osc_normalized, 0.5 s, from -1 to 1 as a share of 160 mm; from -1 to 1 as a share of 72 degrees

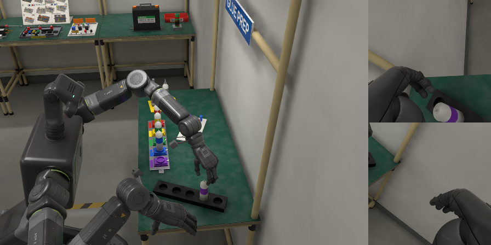R 450 -369 1022, 0 0 -100, 100 9 0, 96, tips 15 -12 123, 21 106 124, 4 106 125, -13 107 122, -28 104 102. L 600 -47 898, 0 0 -100, -58 82 0, 49, tips 15 -15 124, 23 -79 125, 6 -78 125, -10 -40 66, -21 -39 59. Base. Camera 418 -1005 1898, 8 80 -60, 99 -11 0

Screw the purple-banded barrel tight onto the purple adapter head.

[0.000, 0.000, 0.000, 0.000, 0.000, 0.000, -1.00, 0.000, 0.000, 0.000, 0.000, 0.000, 0.000, 0.000, 0.000, 0.000, 0.000, 0.000, 0.000, 0.000, 0.000, 0.000, 0.010, 0.001, -0.225, 0.002, 0.000, 0.006, -0.01, 0.000, 0.000, 0.000, 0.000, 0.000, 0.000, 0.000, 0.000, 0.000, 0.000, 0.000, 0.000, 0.000, 0.000, 0.000, 0.000, 0.000, 0.000]
